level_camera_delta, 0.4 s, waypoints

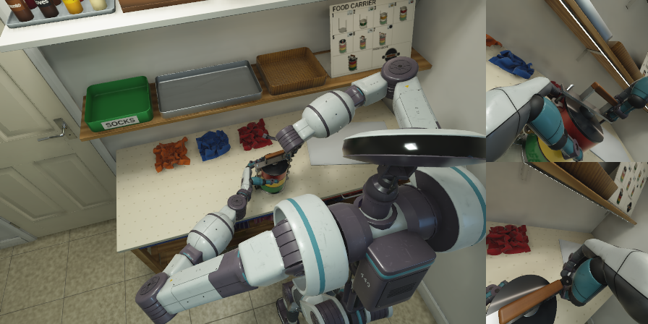R 194 1017 775, 1 100 0, 50 0 86, 19, tips 21 37 153, 34 75 155, 9 77 155. L 89 1099 728, 86 26 45, 46 0 -89, 112, tips 21 6 154, 29 -127 154, 6 -125 155. Base. Camera 2036, -2 81 58, 100 2 0

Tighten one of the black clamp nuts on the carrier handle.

R498500500500500500509t500493500i500507500m500507500 L501500499500501500485t501485502i500508502m500504501
